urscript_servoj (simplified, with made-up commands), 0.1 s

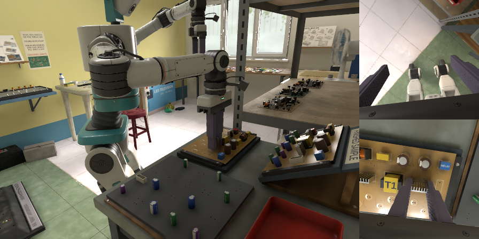R joints 34 80 -36 112 -99 92 76, 376 -426 903, 1 -2 -100, -75 -66 1, 29. L joints 119 17 -96 86 118 -95 69, 439 39 1119, 0 0 -100, 0 -100 0, 128. Torso joints 374. Base. Camera 170 -1041 1217, 14 93 -34, 99 -16 -4
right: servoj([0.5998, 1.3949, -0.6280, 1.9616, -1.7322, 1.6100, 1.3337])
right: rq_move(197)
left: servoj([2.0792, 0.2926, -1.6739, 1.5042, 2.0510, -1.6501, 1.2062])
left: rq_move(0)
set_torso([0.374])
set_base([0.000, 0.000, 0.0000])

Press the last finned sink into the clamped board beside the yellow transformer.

right: servoj([0.5921, 1.3927, -0.6329, 1.9577, -1.7385, 1.5990, 1.3314])
right: rq_move(215)
left: servoj([2.0787, 0.2913, -1.6742, 1.5025, 2.0508, -1.6503, 1.2055])
set_base([0.000, 0.000, 0.0004])
